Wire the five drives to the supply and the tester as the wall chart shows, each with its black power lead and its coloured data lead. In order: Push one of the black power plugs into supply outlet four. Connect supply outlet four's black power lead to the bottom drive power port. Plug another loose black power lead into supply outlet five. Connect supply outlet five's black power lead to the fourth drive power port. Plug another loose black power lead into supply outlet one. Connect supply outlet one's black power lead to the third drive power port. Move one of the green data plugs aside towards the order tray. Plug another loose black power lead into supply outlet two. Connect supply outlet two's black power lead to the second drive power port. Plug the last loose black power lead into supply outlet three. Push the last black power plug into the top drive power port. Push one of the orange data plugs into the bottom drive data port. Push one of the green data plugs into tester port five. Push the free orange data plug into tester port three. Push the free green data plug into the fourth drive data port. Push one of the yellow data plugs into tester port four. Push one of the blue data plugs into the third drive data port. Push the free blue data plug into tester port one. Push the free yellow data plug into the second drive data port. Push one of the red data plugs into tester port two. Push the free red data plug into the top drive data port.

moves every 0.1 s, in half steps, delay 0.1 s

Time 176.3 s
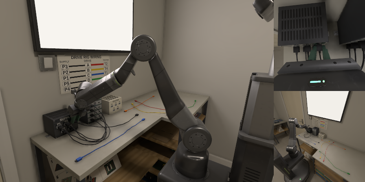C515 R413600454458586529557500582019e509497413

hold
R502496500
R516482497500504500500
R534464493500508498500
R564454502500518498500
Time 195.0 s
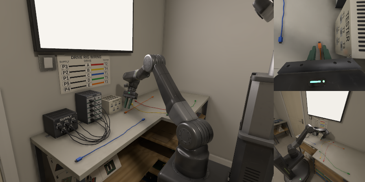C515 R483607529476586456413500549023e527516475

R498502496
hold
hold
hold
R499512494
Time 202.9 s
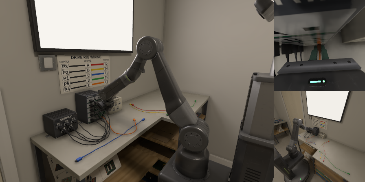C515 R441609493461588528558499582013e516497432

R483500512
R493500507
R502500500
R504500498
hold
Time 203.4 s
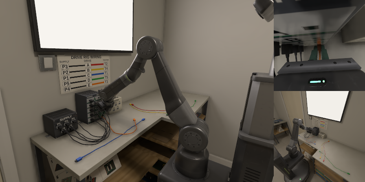C515 R441609493460587529558499582013e516497431

hold
R502498500500500500510
hold
hold
hold
R504496498500498500500
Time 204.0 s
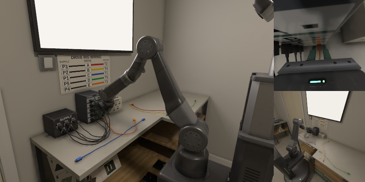C515 R441609493460587529558499582023e517496431

R516482495500496500500
R534468493500494500500
R556470501500486500500
R573482514500478500500
R582492519500474500500
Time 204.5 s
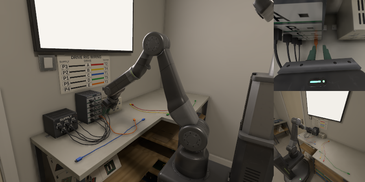C515 R450604493458587526551499586023e524492430

R582496521500472500500
R586500521500468500500
R590500522500466500500
R601498525500464500500
R609500529500462498500
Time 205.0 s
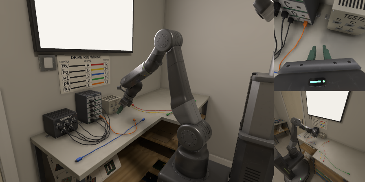C515 R474604499451587513525500597023e537488434

R613500530500460498500
R615500530500458500500
R617500532500456500500
R619500532502456498500
R619500530502458498500
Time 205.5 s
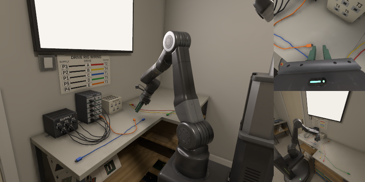C515 R505604508450586493487500599023e549489443

R619500530500458500500
R619502532500458498500
R619502532500456498500
R619502530500456498500
R619502530500458498500
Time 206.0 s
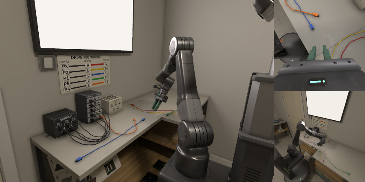C515 R537604516456586475449500586023e558493456

R611502529502460498500
R594504524502464498500
R567510514500474498500
R541516505500484498500
R518516498500492498500
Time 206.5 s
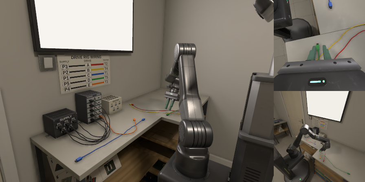C515 R562606522466586463426500567023e567500468

R502512496
hold
R498504496
hold
hold
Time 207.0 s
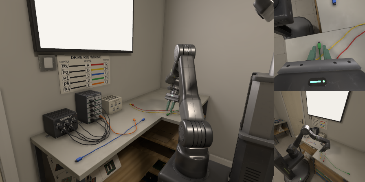C515 R563608521467587462424500565023e567502470

hold
R498512496
R495524492
R495526492500498500500
R497518494
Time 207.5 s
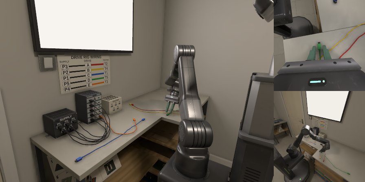C515 R562612521468587462424500565023e567503471

R498512496
R500506496
R500502498
R500500498
hold
hold
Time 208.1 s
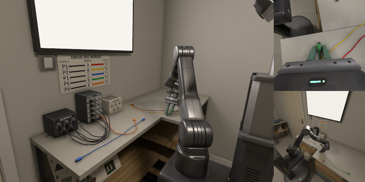C515 R562614520468587462424500565023e566504473

R500498498502500500477
hold
hold
hold
R500496498
R494480497500504500500
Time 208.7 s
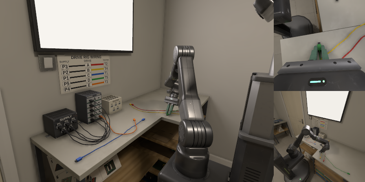C515 R562614520468587462424500565013e566503472

R486466495500508502500
R461468491498520502500
R437478489498532502500
R415488487498542502500
R402492486498548502500
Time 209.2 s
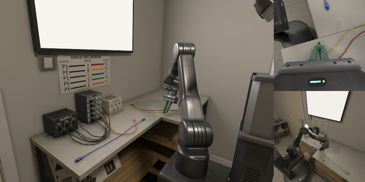C515 R554608519462586467434500575013e565499466

R397494491500550502500
R395494497500552502500
R394496503500552502500
R394496507500552504500
R393494511500552504500
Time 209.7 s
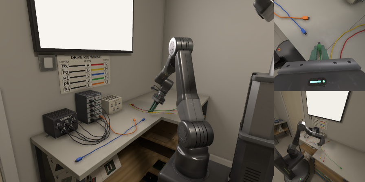C515 R526607518450586487475500597013e557494457

R391496516500552502500
R389496518500550502500
R391496517502550504500
R395496519502550504500
R399498517502548502500
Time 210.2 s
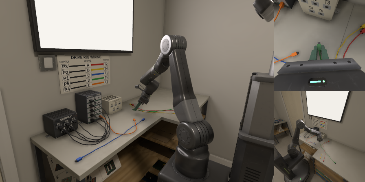C515 R497607523448584512523500597013e545492450

R411504516502542502500
R427510512502536502500
R449510510500524502500
R466508507500514500500
R482504506
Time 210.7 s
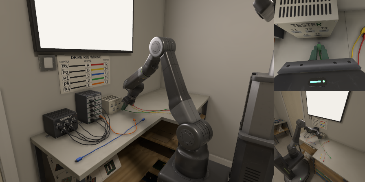C515 R475609527454584530555500583013e532495448

R490500503
R496498502
R498498502
hold
hold
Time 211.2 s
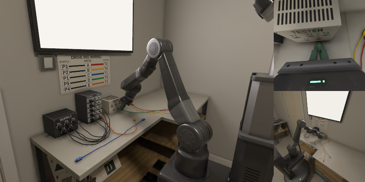C515 R472609528455584531557500582013e530497449

hold
R494500503
R487500507502502502500
R485500509
R489498507
R487498507
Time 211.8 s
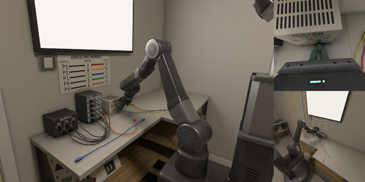C515 R470609530455583532558500581013e529498450

R483498512
R477498516
R475498516
R477498514
R479498514
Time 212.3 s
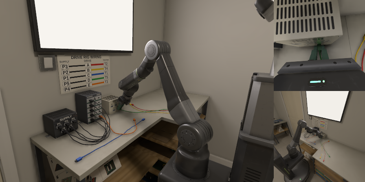C515 R468609531456585531558500581013e527499451

R491500507
R500500500
R502498498
hold
hold
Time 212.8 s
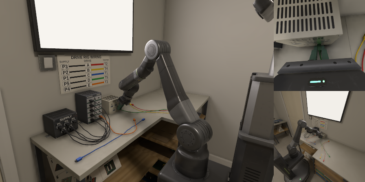C515 R468609531455583532558500581013e528499451

R500498498500500500510
hold
hold
hold
hold
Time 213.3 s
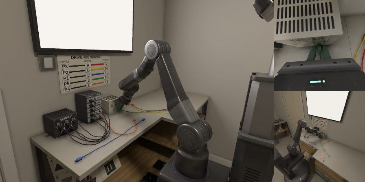C515 R468609531455583532558500581023e527499451

hold
R502496498
R513482489500502500500
R526470476500508500500
R538470457500518500500
R543482446500528498500
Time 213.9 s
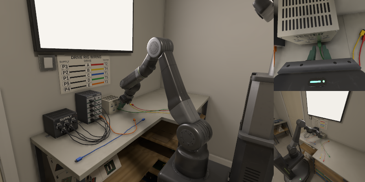C515 R472605528457583534562500579023e530496447

R543492444500530498500
R538498451498530498500
R536500455498528498500
R534500457498528498500
R534500455498528500500
